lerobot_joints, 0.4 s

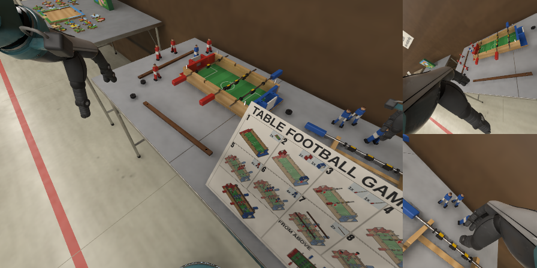R joints 88 72 -91 86 53 -59 65, 559 -531 127, 0 0 -100, 79 -62 0, 24, tips 15 28 124, 22 66 125, 4 66 125. L joints 86 59 -49 131 71 -103 61, 448 244 319, -3 0 -100, -100 0 3, 96, tips 15 12 123, 21 -106 124, 4 -106 125. Torso joints 267. Base. Camera 160 6 556, 63 5 -77, 8 -100 0
{"right_j1.pos": 87.7, "right_j2.pos": 71.6, "right_j3.pos": -90.6, "right_j4.pos": 85.5, "right_j5.pos": 53.3, "right_j6.pos": -58.7, "right_j7.pos": 65.4, "right_grip.pos": 25, "right_thumb_x.pos": 15.2, "right_thumb_y.pos": 27.6, "right_thumb_z.pos": 124.2, "right_index_x.pos": 21.6, "right_index_y.pos": 66.5, "right_index_z.pos": 125.4, "right_middle_x.pos": 4.0, "right_middle_y.pos": 66.1, "right_middle_z.pos": 125.3, "left_j1.pos": 86.2, "left_j2.pos": 58.7, "left_j3.pos": -48.9, "left_j4.pos": 131.0, "left_j5.pos": 70.5, "left_j6.pos": -102.7, "left_j7.pos": 61.4, "left_grip.pos": 100, "left_thumb_x.pos": 15.2, "left_thumb_y.pos": 12.0, "left_thumb_z.pos": 123.1, "left_index_x.pos": 21.2, "left_index_y.pos": -105.7, "left_index_z.pos": 124.2, "left_middle_x.pos": 4.1, "left_middle_y.pos": -106.2, "left_middle_z.pos": 125.3, "t1.pos": 266.9, "forward.pos": 0.0, "left.pos": 0.0, "turn_left.pos": 0.0}

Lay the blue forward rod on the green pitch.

{"right_j1.pos": 80.7, "right_j2.pos": 68.1, "right_j3.pos": -91.8, "right_j4.pos": 81.4, "right_j5.pos": 48.7, "right_j6.pos": -52.1, "right_j7.pos": 71.0, "right_grip.pos": 18, "right_thumb_x.pos": 15.2, "right_thumb_y.pos": 33.3, "right_thumb_z.pos": 123.1, "right_index_x.pos": 20.9, "right_index_y.pos": 63.0, "right_index_z.pos": 124.1, "right_middle_x.pos": 4.0, "right_middle_y.pos": 64.2, "right_middle_z.pos": 124.1, "left_j1.pos": 86.1, "left_j2.pos": 58.7, "left_j3.pos": -48.9, "left_j4.pos": 131.0, "left_j5.pos": 70.5, "left_j6.pos": -102.7, "left_j7.pos": 61.4, "left_grip.pos": 100, "left_thumb_x.pos": 15.2, "left_thumb_y.pos": 12.0, "left_thumb_z.pos": 123.1, "left_index_x.pos": 21.2, "left_index_y.pos": -105.7, "left_index_z.pos": 124.2, "left_middle_x.pos": 4.1, "left_middle_y.pos": -106.2, "left_middle_z.pos": 125.3, "t1.pos": 266.9, "forward.pos": 0.0, "left.pos": 0.1, "turn_left.pos": 0.0}
